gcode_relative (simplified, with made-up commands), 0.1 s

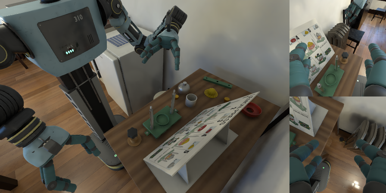R 444 -276 260, 49 10 -86, 20 -98 0, 69, tips 19 -43 131, 19 42 131, -19 43 131, -19 -42 131. L 421 130 341, 22 -90 -38, -97 -25 4, 112, tips 19 66 131, 19 -66 131, -19 -66 131, -19 66 131. Base. Camera 657 -240 620, -46 51 -73, 79 60 -7

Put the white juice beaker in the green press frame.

T1 G91 G1 X0.0 Y0.0 Z0.0 A0.0 B0.0 C0.0 S69.3
M100 (base) 7.3 19.7 -3.3
